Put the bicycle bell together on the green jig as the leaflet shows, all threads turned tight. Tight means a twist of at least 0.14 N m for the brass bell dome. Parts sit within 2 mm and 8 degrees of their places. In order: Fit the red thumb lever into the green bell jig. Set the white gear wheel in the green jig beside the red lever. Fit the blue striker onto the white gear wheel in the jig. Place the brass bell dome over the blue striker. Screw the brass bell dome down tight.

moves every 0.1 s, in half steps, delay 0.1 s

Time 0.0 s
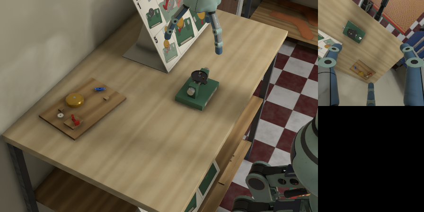C544 R527670500500600500461500408142t500418647i571541647m429541647e614610499

hold
B501501500
B502505500
B504511500
B506516500
B508521500
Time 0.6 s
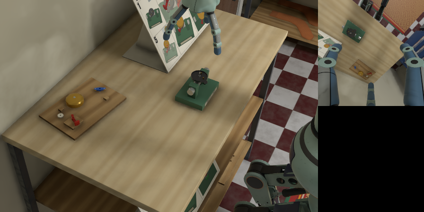C544 R526670499500600499461500408142t500418647i571541647m429541647e612610497

B510525500
B512528500
B513531500
B513534500
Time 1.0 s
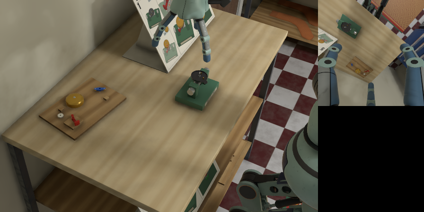C544 R517670491500600500461500408142t500418647i571541647m429541647e604610489

B514535500
B515536500
B514535500
B514535500
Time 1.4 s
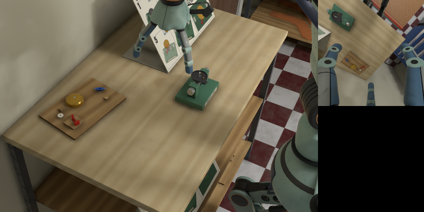C544 R505670479500600500461500408142t500418647i571541647m429541647e592610478

B514534500
B513532500
B511529500
B509524500
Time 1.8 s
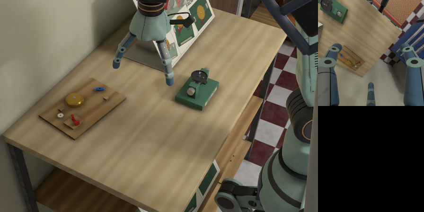C544 R494670467500600500461500408142t500418647i571541647m429541647e581610466

B508520500
B507516500
B505511500
B502505500
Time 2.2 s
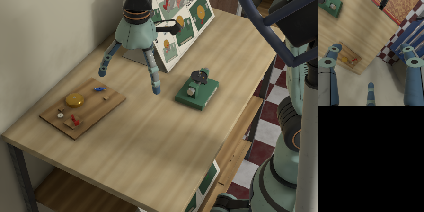C544 R487670460500600500461500408142t500418647i571541647m429541647e574610459

hold
hold
hold
hold
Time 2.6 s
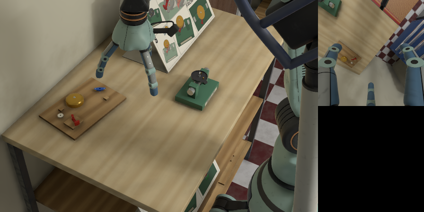C544 R486670459500600500461500408142t500418647i571541647m429541647e573610458

hold
hold
E492499
E468497
E435494
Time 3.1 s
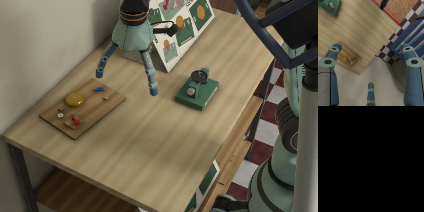C544 R486670459500600500461500408142t500418647i571541647m429541647e573610458

E405491
E387489
E388489
E407491
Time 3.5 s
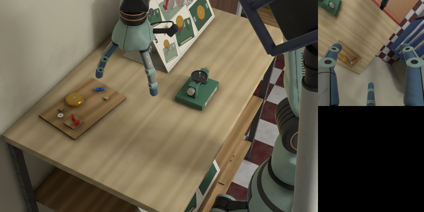C544 R486670459500600500461500408142t500418647i571541647m429541647e573610458

E441495
hold
hold
hold
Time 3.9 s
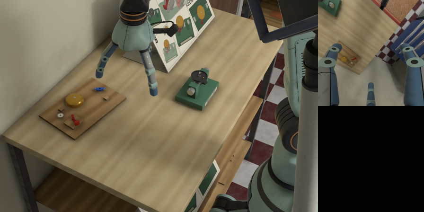C544 R486670459500600500461500408142t500418647i571541647m429541647e573610458

hold
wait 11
R490510507t500504500i496498500m504498500
R477522516t500512500i490494500m510494500
R461540526i490494500m510494500
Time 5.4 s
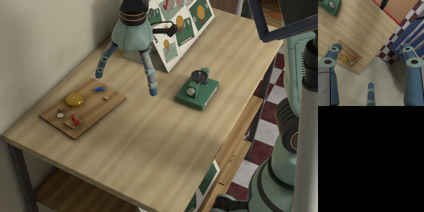C544 R485670460500600500461500408142t500419647i570540647m430540647e572611458

R449554533t500510499i491495499m509495499
R439568540t500506500i491495500m509495500
R434580546t500505500i490495500m510495500
R434586546t500505500i490494500m510494500
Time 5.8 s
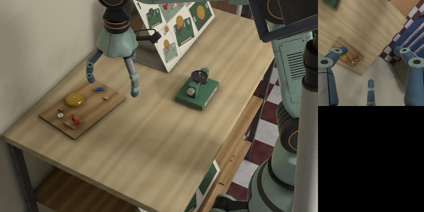C544 R475682467501600499461500408117t500433647i557533647m443533647e560614459

R435590545t500507500i490494500m510494500
R436592543t500508500i490494500m510494500
R439594540t500508500i490494500m510494500
R442596539501502503500t500508500i490494496m510494496
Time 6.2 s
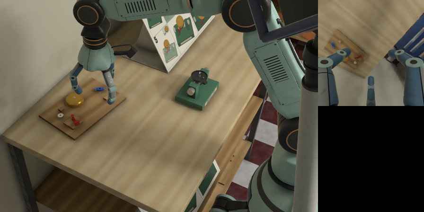C544 R460701477501600499461500408093t500441647i545526647m455526647e544623463

R445596538t500508500i490494491m510494491
R448596535t500509500i488493487m512493487
R454590532t500510497i490494489m510494489
R462572524t500512492i497498494m503498494
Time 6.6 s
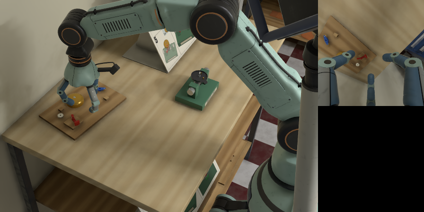C544 R448723485501600499460500408065t500451647i531518639m469518639e529635468

R472554518t500512489i497499498m503499498
R481538513t500512489i498499500m502499500
R488522507t500509497i497498499m504498499
R494512504t500505501i490494495m510494495
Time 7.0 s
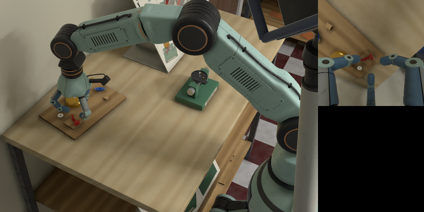C544 R442735489501600499460500408046t500466636i526515633m474515633e521645471

R499502502502500501500t500497502i499500500m501500500
Rt500499496m498501501
Rt500501496
Rt500503497
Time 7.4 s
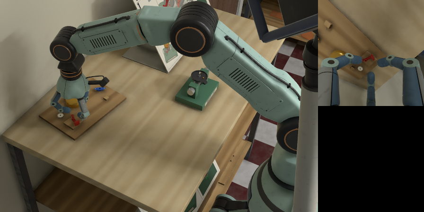C544 R441737490500600500460500408039t500468636i522513632m478513632e521646471

Rt500503499i494496497m506496497
Ri501500500m499500500
Rt500501500m499501501
R498504499t500505501i497498502m503499502
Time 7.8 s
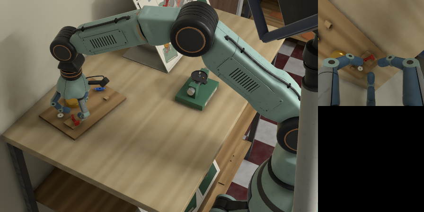C544 R441737490500600500460500408035t500472632i521512631m479512631e521646471

R497518496t500505500i497498501m503498501
R494532495t500505500i496498500m504497500
R494544495t500504500i496498500m504498500
R495548496t500503500
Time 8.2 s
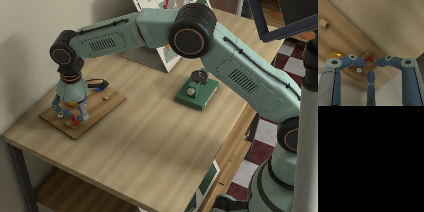C544 R440741489500600500460500408030t500477633i520511633m480511633e519647471

R496538498t500500499i497498499m503499499
R500524500t500504497i492495495m508495495
Rt500501499i498498498m502498498
R500502500t500504498i495497497m505497497
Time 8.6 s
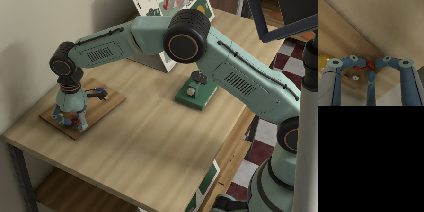C544 R440749489500600500460500408022t500480632i515509632m485509632e517651471

Rt500499502i504502503m496502503
hold
hold
hold
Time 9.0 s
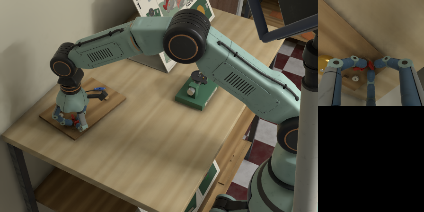C544 R440749489500600500460500408021t500481632i516509632m484509632e517651471

Rt500506500i496498500m504498500
hold
Ri495498500
Rt500504500i495498500m504497500
Rt500504500i496497500m504498500
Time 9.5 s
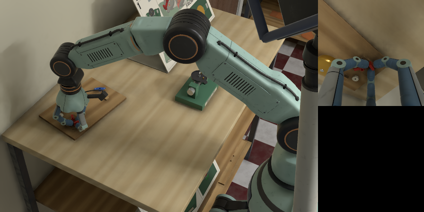C544 R440749489500600500460500408013t500486633i513507633m487507633e517651471

Rt500504500i496497500m504498500
Rt500500499i499499499m501500499
R500502500t500502498i496498497m504498497
Rt500504496i493496494m506496495
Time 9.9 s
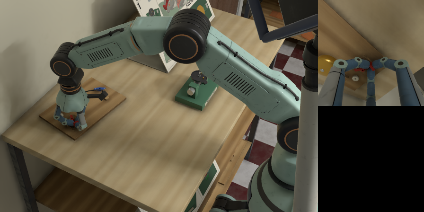C544 R440749489500600500460500408008t500488633i510506634m489506633e517651471

Rt500505496i492495494m507496494
Rm507496495
Rt500505497i493496495
hold
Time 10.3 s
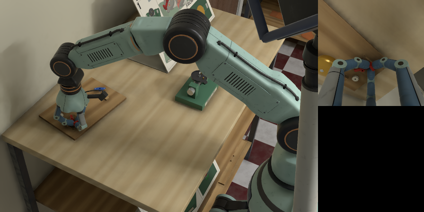C544 R440749489500600500460500408008t500488632i510506633m490506632e517651471

hold
R500484500
R504464502
R519444507500502500500
R540430514
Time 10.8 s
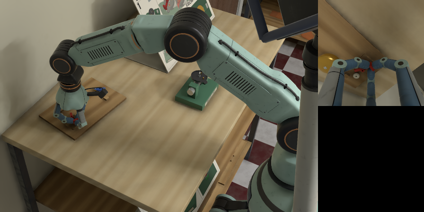C544 R440746489500600500460500408008t500488632i510506633m490506632e518649471

R569434523500504500500
R594448531500506500500
R608460538500508500500
R614468540498508499500
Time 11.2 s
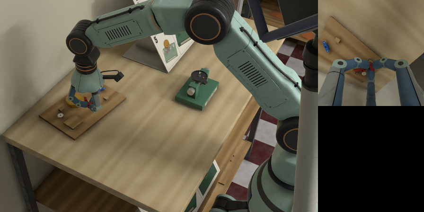C544 R454732494499600500457500410008t500488632i510506633m490506632e531635471

R615478538499508497500
R616484539501508498500m506495495
R615488538501508498500
R618490540499508497500
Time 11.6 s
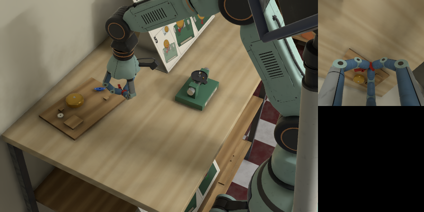C544 R479727502499600500452499412008t500488632i510506633m490506632e549621471

R616496541499508497500
R616498541502508496500
R617500542502506496500
R616502539501506498500
